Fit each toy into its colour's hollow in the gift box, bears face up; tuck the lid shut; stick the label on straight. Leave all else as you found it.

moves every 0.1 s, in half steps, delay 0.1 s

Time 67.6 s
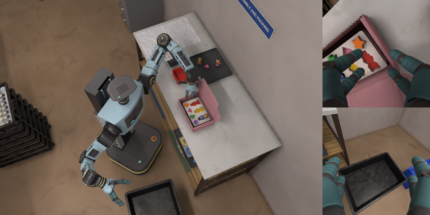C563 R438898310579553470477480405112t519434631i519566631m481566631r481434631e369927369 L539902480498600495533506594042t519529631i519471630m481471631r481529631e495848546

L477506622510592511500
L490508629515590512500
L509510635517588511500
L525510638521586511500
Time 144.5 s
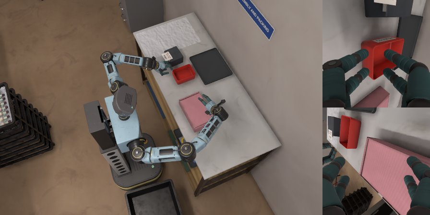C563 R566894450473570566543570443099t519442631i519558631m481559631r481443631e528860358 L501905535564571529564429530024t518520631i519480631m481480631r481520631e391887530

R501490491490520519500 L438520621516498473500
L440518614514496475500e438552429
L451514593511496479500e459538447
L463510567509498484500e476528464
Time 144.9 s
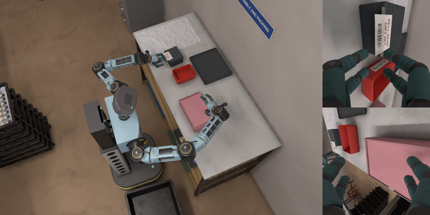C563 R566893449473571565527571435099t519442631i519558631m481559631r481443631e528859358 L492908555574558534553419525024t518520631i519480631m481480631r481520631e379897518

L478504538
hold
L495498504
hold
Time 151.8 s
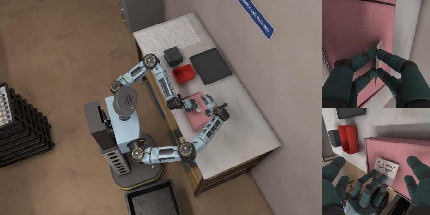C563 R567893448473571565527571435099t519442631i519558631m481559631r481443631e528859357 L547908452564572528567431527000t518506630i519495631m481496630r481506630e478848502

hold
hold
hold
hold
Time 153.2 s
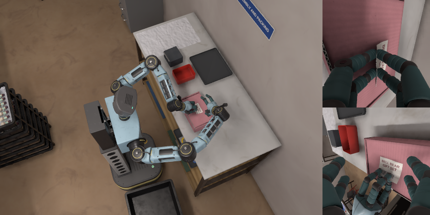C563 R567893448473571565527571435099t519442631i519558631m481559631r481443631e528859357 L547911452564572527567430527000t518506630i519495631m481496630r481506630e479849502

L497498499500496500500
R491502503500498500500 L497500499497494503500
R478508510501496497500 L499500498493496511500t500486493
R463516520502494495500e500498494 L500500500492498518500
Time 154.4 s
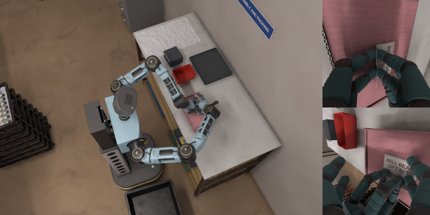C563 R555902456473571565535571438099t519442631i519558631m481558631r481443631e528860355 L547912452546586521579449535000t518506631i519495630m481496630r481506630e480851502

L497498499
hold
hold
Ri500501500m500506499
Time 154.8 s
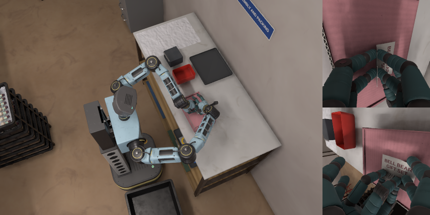C563 R555903455473571565535570438099t519442631i519557631m481554632r481443631e528860355 L547913452546586522579449535000t518506631i519495630m481496630r481506630e480851502

Li500520488r500479487
Rm500507499 Lt500489495i500515492m500517490r500484491
Rm500508499 L500496500t500496498i500505497m500506497r500494497
Ri500502500m500509498 L500492500t500501500i500499500m500499500r500501500
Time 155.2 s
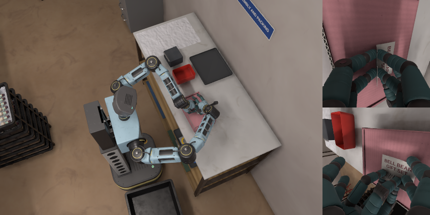C563 R555903455473571565535570438099t519442631i519557631m481554632r481443631e528860356 L547913452546586522579449535000t518506631i519495630m481496630r481507630e480851502

Rm500510498 L500490500t500503500i500497500m500497500r500503500
L500490500t500505500i500495500m500495500r500505500
Ri500502499m500511497 L499492503t500510500i500490500m500490500r500510500
L499494503t500508500i500490499r500507500
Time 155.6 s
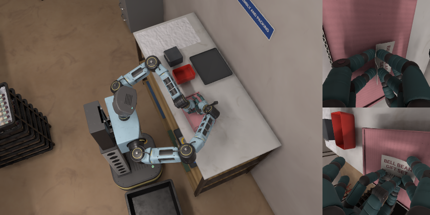C563 R555903455473571565535570438099t519442631i519558632m481554632r481443631e528860356 L548911451547586521579449535004t518510631i519490631m481491631r481511631e480851502

Rm500512497 Li500491499
Rm500513496 L496496501
Li500494500
Rm500514496
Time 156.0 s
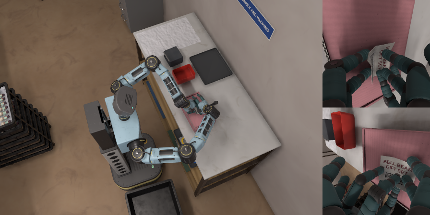C563 R555903456473571565535570438099t519442631i519558631m481555632r481443631e528860356 L548911452547586521578449535018t518517631i519483630m481484631r481517631e479851502

Ri500502500m500515496
Li500497501
Rm500516496 L493498498i500498501
Rm500516495 L489498498
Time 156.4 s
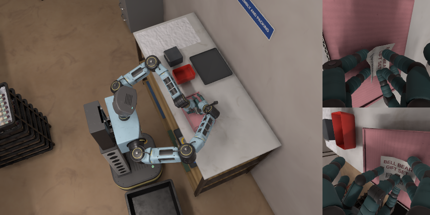C563 R555903456473571565535570438100t519442631i519559631m481556632r481443631e528860356 L548911452547586521578449535020t518517631i519481630m481483631r481517631e479851502

L485498495i500499501
Rm500516495 L481498494i500499501
Rm500517495 L478498491i500500501
Rm500517494 L477498489i500502500
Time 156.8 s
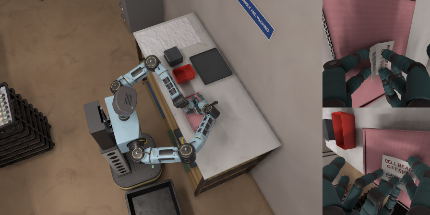C563 R554902456473571565535570438101t519442631i519559631m481556632r481443631e528860356 L545910451547586521578449535020t518517631i519480632m481483631r481517631e479850503

Ri500500499 L472496487i500503499
Ri500499500m500518494 L465492485
L463488486
L466480489i500501500
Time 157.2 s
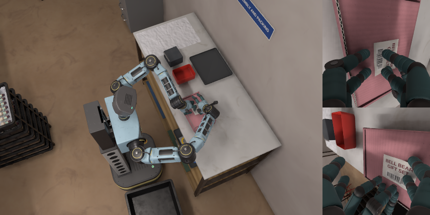C563 R554902456473571565535570438101t519442631i519559631m481556632r481443631e528860356 L541910449547586521578449535018t518517631i519483631m481483631r481517631e478849503

Rm500519493 L463468492
L456448495e479468506
L450432497
Rm500520493 L451420501
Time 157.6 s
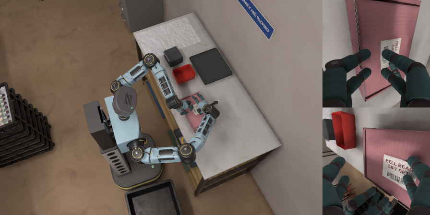C563 R554902456473571565535570438100t519442631i519558631m481556631r481443631e528860356 L534903448547586521578448535017t518517631i519483631m481483631r481517631e475844504

L459424505
L470436507
L481458505
Rm500520492
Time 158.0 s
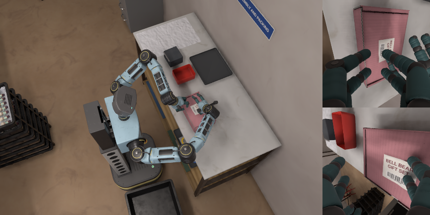C563 R554902456473571565535570438100t519442631i519558631m481557631r481443631e528860356 L528892448547586521578448535017t518517631i519484631m481483631r481517631e471840507

Rm500521492 L496492501
hold
hold
hold
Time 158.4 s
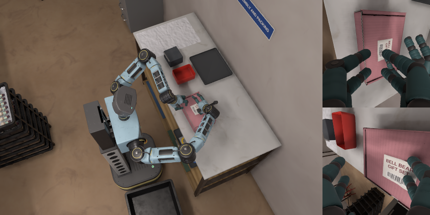C563 R554902456473571565535570438100t519442631i519558631m481557631r481443631e528860356 L527890449547586521578449535017t518517631i519484631m481483631r481517631e470840507

Rm500521492
Rm500522492
L501500497
hold
hold
Rm500522492
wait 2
R499496498 Lt500512500i500487500m500487500r500512500
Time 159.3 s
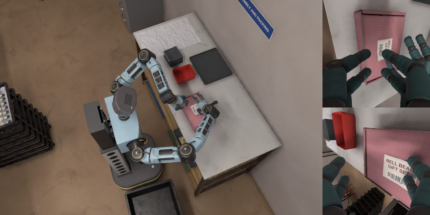C563 R554902456473571565535570438100t519442631i519558631m481557631r481443631e528860356 L527890449547586521578449535017t518517631i519484631m481483631r481517631e470840506

R494486507 Lt500521500i500478500m500479500r500521500
R469484533500502504500m500522492 Lt500519500i500480500
R445492559497504510500m500516493 Lr500513500
R443508559m500507496 Lm500494500
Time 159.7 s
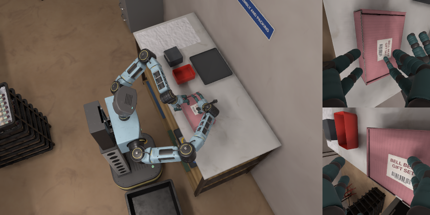C563 R551900460472571564533570437100t519442631i519558631m481577625r481443631e528858358 L527890448546586521579449535057t518537631i519464631m481465631r481535631e470840506

R460522541m500498501
R479526518m500491504
Rm500484507
R492512503m500480509
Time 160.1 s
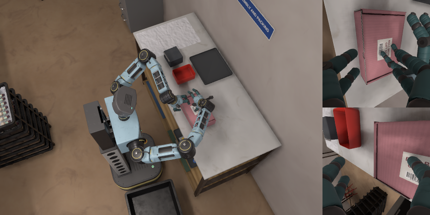C563 R547901464473573562533568434100t519442631i519558631m481580622r481443631e528857362 L527890448547586521579449535060t518538631i519462631m481462631r481538631e471839506

R496498495m500477510
R510490471m500478508 L499500503
R521490447m500483505e501502451
R522504445m500495501e501506457
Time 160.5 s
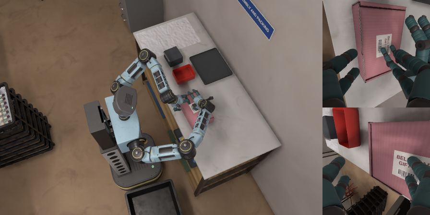C563 R548901461471572564531570436100t519442631i519558631m481556632r481443631e528858358 L527890449546586521579449535060t518538631i519462631m481462631r481538631e470840506

R514518463m500502499
R505522485
hold
R500496500m500502500
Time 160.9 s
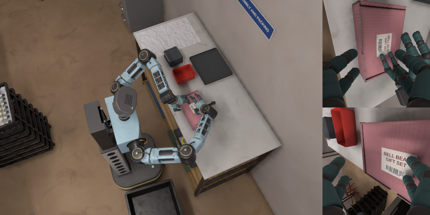C563 R550903456471571565531571436098t519442631i519556631m481557631r481443631e528859354 L527890448547586521579449535060t518538631i519462631m481462631r481538631e470839506

R502478499
R509452490i500503500m500502500
R517432477
R529424453
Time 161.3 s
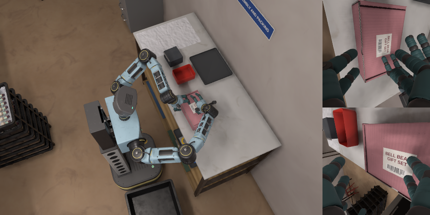C563 R552897455471571565531571436100t519442631i519558631m481558631r481443631e527857354 L527890449547586521579449535060t518538631i519462631m481462631r481538631e470840506

R544428435
R551434426i500499500
R551442426
R540452440
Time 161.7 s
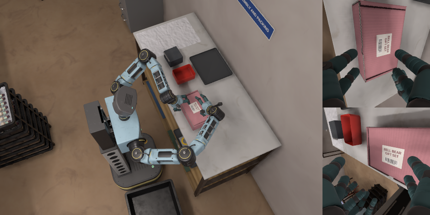C563 R560886443471571565531571436100t519442631i519558631m481558631r481443631e526855349 L527890448547586521579449535060t518538631i519462631m481462631r481538631e470840506

R528464455
R514480475
hold
hold
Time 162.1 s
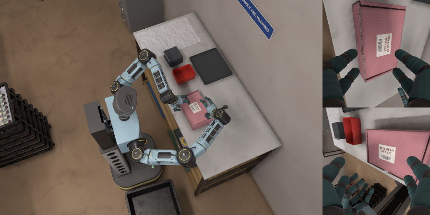C563 R564881437471571565531571436099t519442631i519558631m481558631r481443631e526854348 L527890448547586521579449535060t518538631i519462631m481462631r481538631e470840506

R498498501
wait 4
R497500503 L496498501
hold
hold
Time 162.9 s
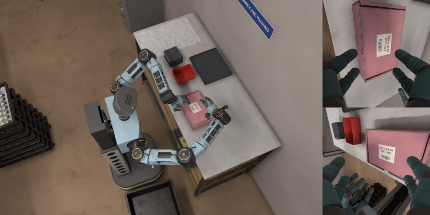C563 R564881438471571565531571436099t519442631i519558631m481558631r481443631e526854349 L527890448547586521579449535060t518538631i519462631m481462631r481538631e470839506

hold
hold
hold
hold
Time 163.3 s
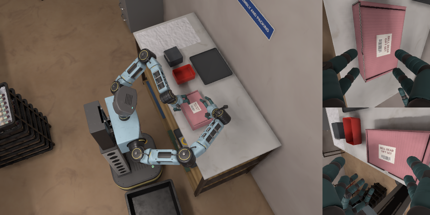C563 R564881438471571565531571436099t519442631i519558631m481558631r481443631e526854349 L527890448547586521579449535060t518538631i519462631m481462631r481538631e470839507

hold
hold
hold
hold
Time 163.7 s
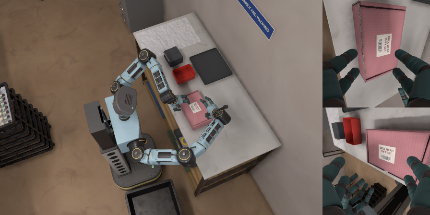C563 R564881438471571565531571436099t519442631i519558631m481558631r481443631e526854349 L527890448547586521579449535060t518538631i519462631m481462631r481538631e470839507

done
